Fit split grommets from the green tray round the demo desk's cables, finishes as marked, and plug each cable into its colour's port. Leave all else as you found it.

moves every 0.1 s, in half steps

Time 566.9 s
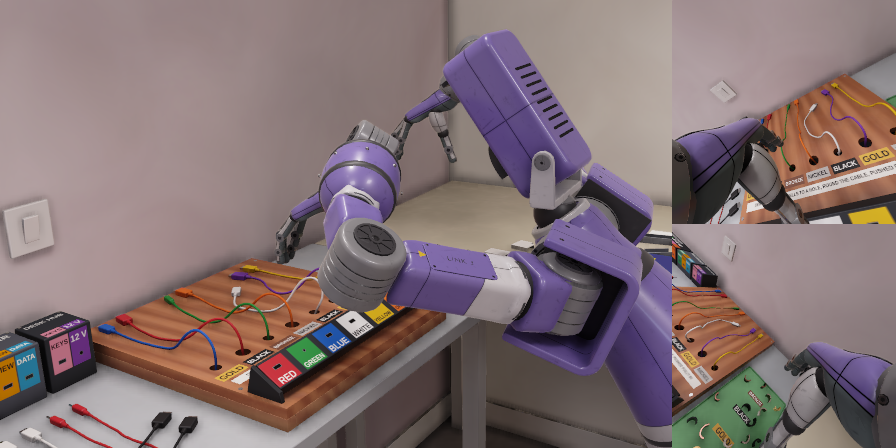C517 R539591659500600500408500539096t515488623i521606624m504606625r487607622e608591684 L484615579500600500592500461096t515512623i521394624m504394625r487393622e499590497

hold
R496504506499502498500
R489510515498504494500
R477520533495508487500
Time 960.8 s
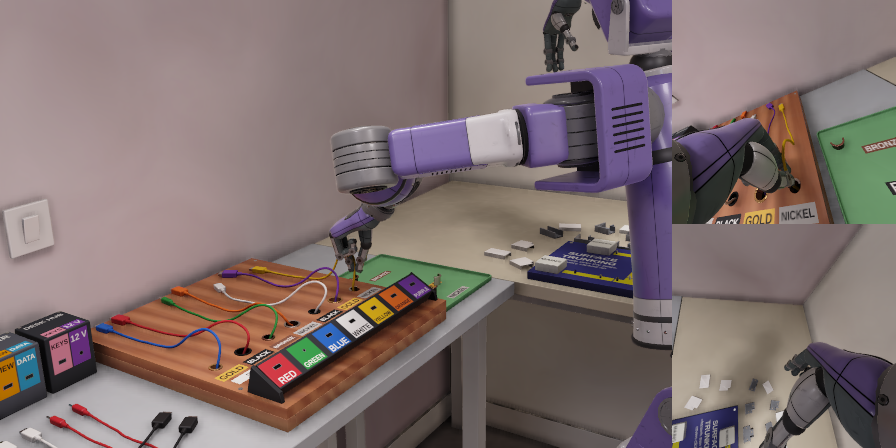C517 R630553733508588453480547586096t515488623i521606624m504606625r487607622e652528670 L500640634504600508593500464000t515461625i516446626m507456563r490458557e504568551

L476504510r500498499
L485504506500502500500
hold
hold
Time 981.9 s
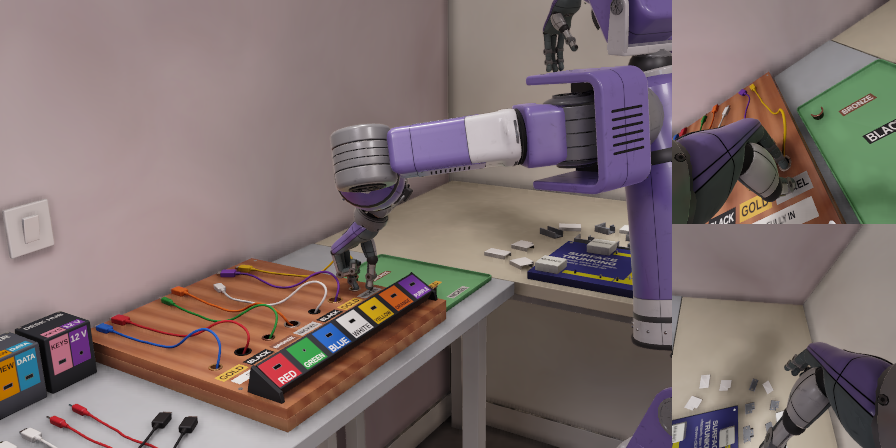C517 R630553733508588453480547586096t515488623i521606624m504606625r487607622e652528670 L504647630517598490583480449006t515467624i515435627m506456574r490459565e503568552

L501476513i500500499r500500501
L489484522504500509500i500502499
L477494529509500518500i500503499
L472500527514500523500
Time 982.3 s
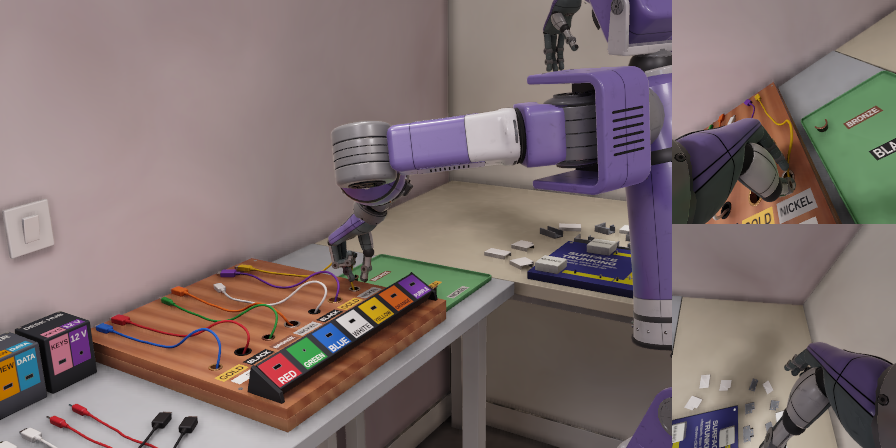C517 R630553733508588453480547586096t515488623i521606624m504606625r487607622e652528670 L501645635509599494585489448004t515467624i515439625m506456574r490459566e504567554

L470500521517500525500i500501500
L479504507519500529500
L489506494519500529500
L495508489516500528500
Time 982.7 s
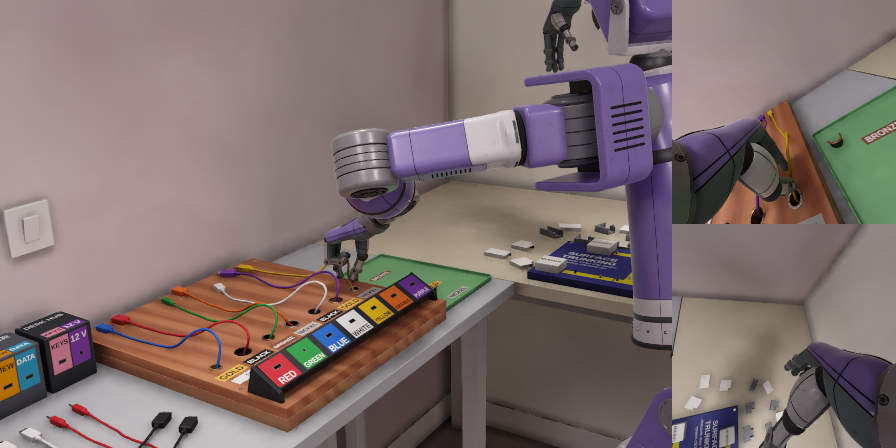C517 R630553733508588453480547586096t515488623i521606624m504606625r487607622e652528670 L496645636488599507584514448004t515467624i515440625m506456574r490459566e504570553

L499512487514500524500
L501514491508500514500i500499500e502510499
L500516496
L499518498t499503501
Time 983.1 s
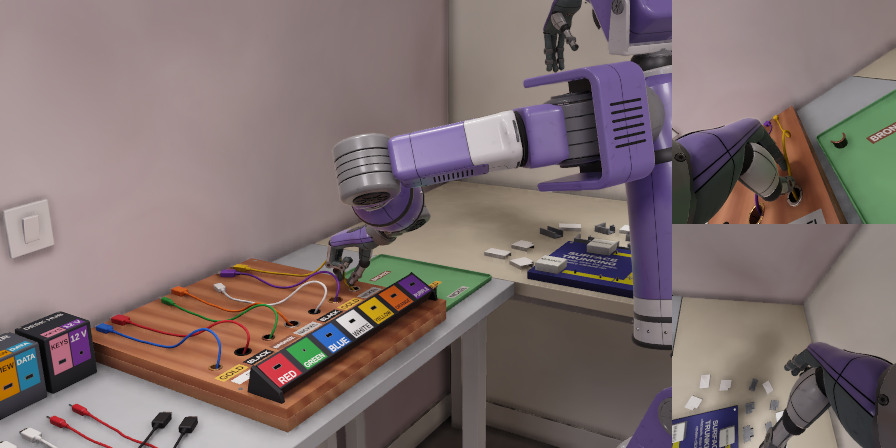C517 R630553733508588453480547586096t515488623i521606624m504606625r487607622e652527670 L496647635479597513582524449002t515465623i516439625m506456574r490459566e504572552

L499522498500498500500
L497526497
L495530498t501506502
L495532498497500499500
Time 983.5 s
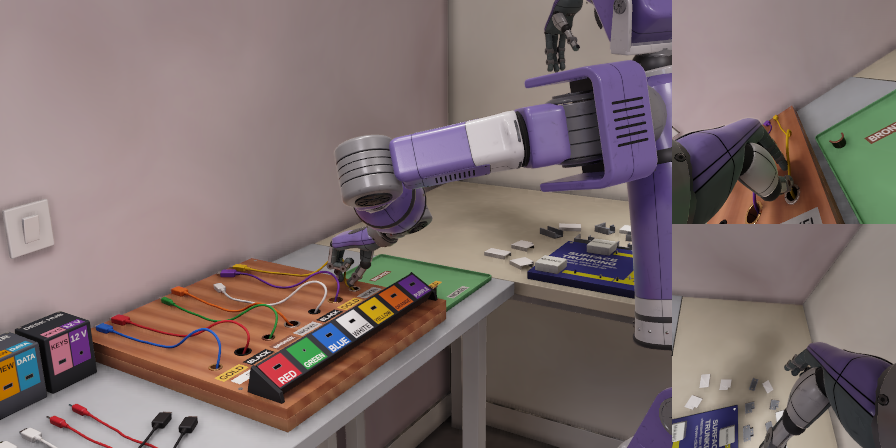C517 R630553732508588453480547586096t515488623i521606624m504606625r487607622e652528670 L497647636479597514583525450001t513463623i516439626m506456574r490459566e504573552

Lt502508503
L492532497t503509503
Lt503511504
Lt504512504
Lt504513504
hold
Lt505514503
Lt505515503
L494532496t506517503i500499500
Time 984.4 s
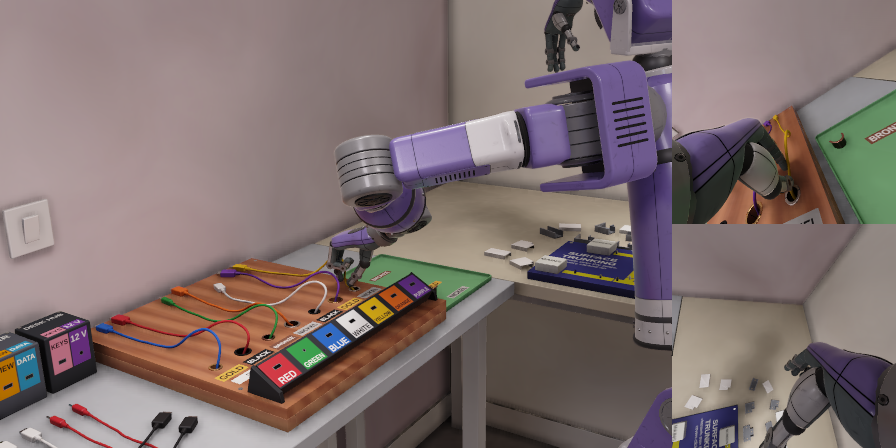C517 R630553732508588453480547586096t515488623i521606624m504606625r487607622e652528670 L496647636479597514583525450001t514464624i516439625m506456574r490459566e504573552

L494526496t506524502i500493500
L494516496t506526502
L497494497t505527502i499495500
L501468497497502499500t504526502
